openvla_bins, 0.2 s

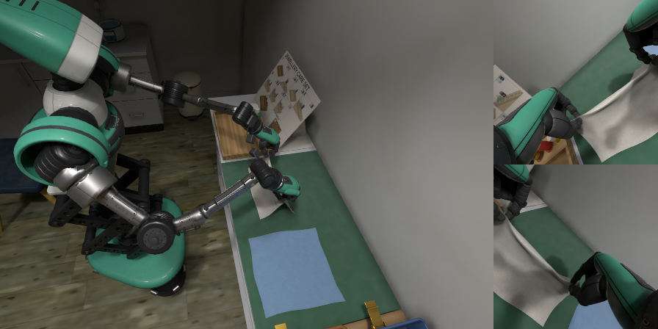R 125 114 914, -6 65 75, 93 -24 28, 0, tips 15 39 123, 17 53 124, 6 45 63, -10 43 56, -22 42 51. L 84 -38 1030, -4 66 75, -100 4 -9, 0, tips 16 -43 122, 16 -57 125, 6 -45 63, -10 -43 56, -22 -42 51. Base. Camera 863, 5 -65 -76

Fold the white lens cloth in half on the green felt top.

135 125 126 128 125 125 0 128 128 128 128 128 128 128 128 128 128 128 128 128 128 128 130 127 127 128 125 125 0 128 128 128 128 128 128 128 128 128 128 128 128 128 128 128 128 128 128
